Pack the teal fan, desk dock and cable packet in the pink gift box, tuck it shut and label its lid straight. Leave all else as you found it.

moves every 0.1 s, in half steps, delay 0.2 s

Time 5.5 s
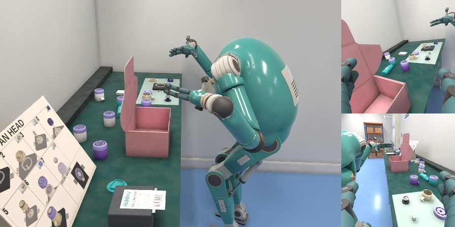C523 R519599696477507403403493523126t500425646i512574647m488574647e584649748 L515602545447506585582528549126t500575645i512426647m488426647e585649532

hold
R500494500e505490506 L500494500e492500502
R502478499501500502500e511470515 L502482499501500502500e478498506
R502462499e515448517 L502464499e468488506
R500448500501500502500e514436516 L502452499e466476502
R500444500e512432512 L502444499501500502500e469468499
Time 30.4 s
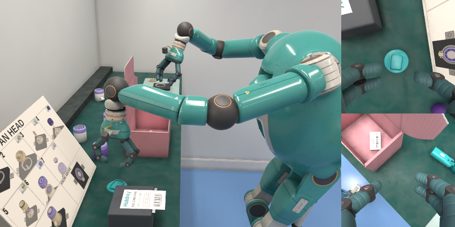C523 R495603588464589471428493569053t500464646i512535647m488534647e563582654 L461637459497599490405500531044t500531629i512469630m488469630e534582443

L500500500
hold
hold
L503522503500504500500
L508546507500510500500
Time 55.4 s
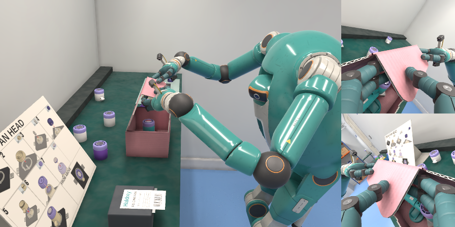C523 R485597554452519414425542551026t500477646i512520647m488520646e572613643 L486600517460519590579458544020t500520645i512483645m488481645e567613423

Rt500503500
R498500501i500501500 L497504499498500501500
R498502501 Lt500499500
L500502500
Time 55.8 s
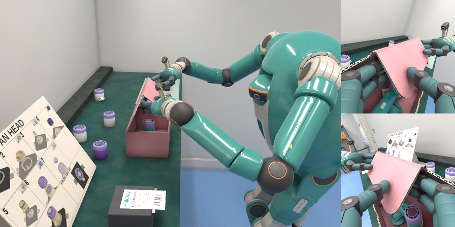C523 R485599554451516414417522552024t500479645i512519647m488520646e574615642 L486603516459516590587477544025t500523646i512480647m488480647e568615424

Lt500498500
Rt500500499i500502499m500501500 Lt500500499i500498500m500498500
R502498514494502492500t500497499i500505499m500504500 L501496488505496491500t500503500i500496500m500496500
R507492534486506480500t500496499i500506500 L502488471512492479500
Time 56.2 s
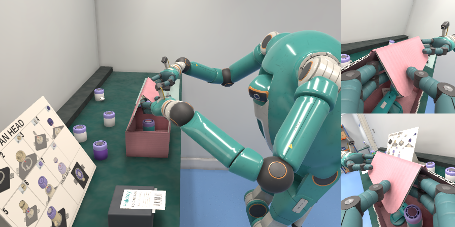C523 R485599554451516414417523552024t500479646i512520647m488520646e574615642 L486603516459517590587478544025t500522646i512480647m488480647e568615423

R511482561483508468500i500503500 L506480442516490468500t500503500
R512472583484508461500t500498500i500501501 L511474418517490459500
R502464572506504475500 L511474422495494476500
R491462542535498499500 L509476447466500502500
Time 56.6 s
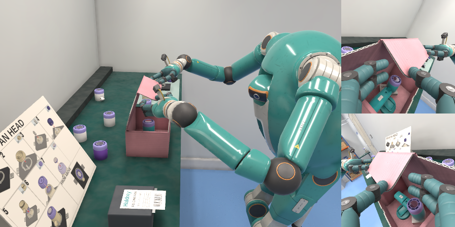C523 R487596566450518415427545552032t500475645i512524646m488524646e578612649 L487599504456517588576455546033t500526646i512476647m488476647e573611417

R482460519551492516500 L498480468449508519500t500499500
R481462515558488520500 L485484476446516521500
R479468516557486518500t500501500 L473486479447520518500
R478476519556484516500 L467484480447522518500
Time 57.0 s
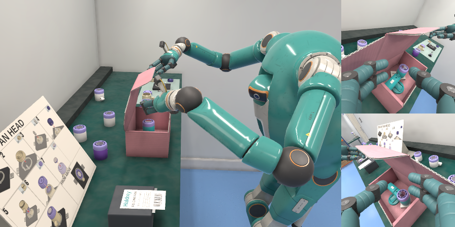C523 R484588573452541423423522560033t500474645i512524647m488524646e571594655 L487596495459541581582477553032t500526645i512476647m488476647e570596409

R474486521555480514500 L463486482447522518500
R472490521554476512500 L461486483446522516500
R471498524555474510500 L462486484446524516500
R470504525554474508500 L463486486446524516500
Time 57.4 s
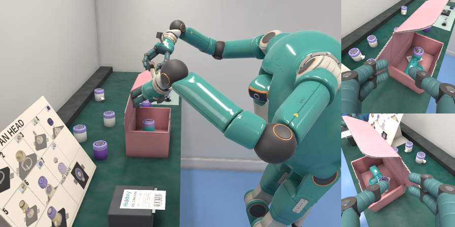C523 R479585577456565438414489550032t500475645i512524647m488524646e560580653 L479593491465565567591508541032t500525645i512476647m488476647e557582413

R470508525552472507500 L463486486448522515500
R471508522550474508500 L463486486449522515500
R475508518543478507500 L471490489458518513500
R483506515533484505500 L479494492469512510500
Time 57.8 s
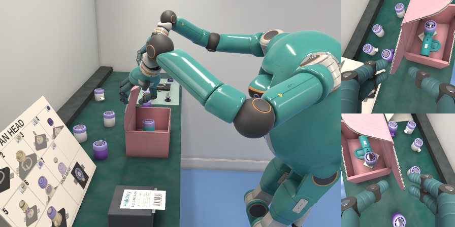C523 R473587583461583459408468523032t500475645i512524647m488524646e551570646 L471591488466583544594530515032t500525645i512476647m488476647e546571421

R491504509519490502500 L488496497483508506500
L496498500
R498500501 L500500500498500501500
hold
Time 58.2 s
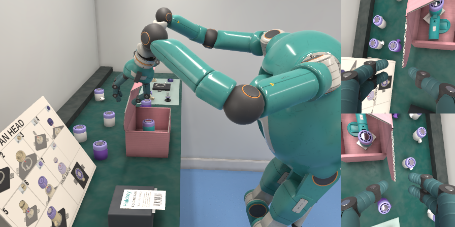C523 R470588585462587469407464510032t500475645i512524647m488524646e548567643 L468590486465587534593536503032t500525645i512476647m488476647e543567424

Rt500501500i500498499m500499500 Lt500499500i500502500m500502500
R498516492501500497500t500504500i500494499m500495500 L501518506499502498500t500495500i500506500m500505500
R494540483500500496500i500495500 L500542515500504496500m500505500
R492552477500500496500t500504500i500496500 L498554519500504496500t500495500i500505500m500505500
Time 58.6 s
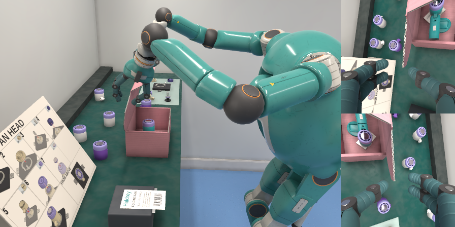C523 R470589585463588470407464510029t500476645i512523646m488523646e548567642 L468591487465588533593536503029t500524645i512478647m488478647e543568424

R493548479t500502500i500499500m500499500 L495548518t500498499i500502499m500502499
R493544485t500505499i500496499m500496499 L495542518t500494498i500505498m500505498
R494542487t500500501i500499500m500500501 L496540515t500499500i500501500m500501500
R496526491t500506498i500495498m500495498 L496528511t500496499i500504499m500503499
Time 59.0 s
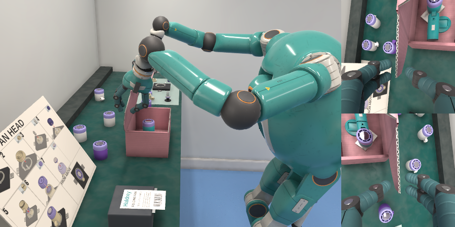C523 R468599581465588470406466510021t500481645i512519646m488519646e547572640 L468602491467588534594534501019t500519645i512483646m488483646e542573426

R498510496t500499500i500501500m500500501 Lt500494498i500505499m500505499
Rt500506498i500496499m500495498 Lt500501501i500499501m500499501
Rt500498501i500502501m500501501 Li500497501m500498501
Lt500503502i500499501m500499501
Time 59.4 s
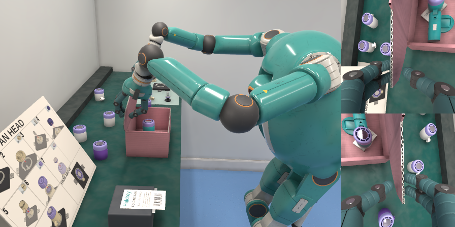C523 R468603579465588470407466510016t500483644i512517645m488517646e547574639 L467606492467588534594534501010t500514643i512487646m488486645e542574427

Rt500501501i500498501m500497501 Lt500497501i500504500m500504500
Rt500503501
Ri500496500m500495500 Lt500495500i500505500m500504500
R500500500t500504500i500495500m500495500 Lt500495500i500505500m500504500
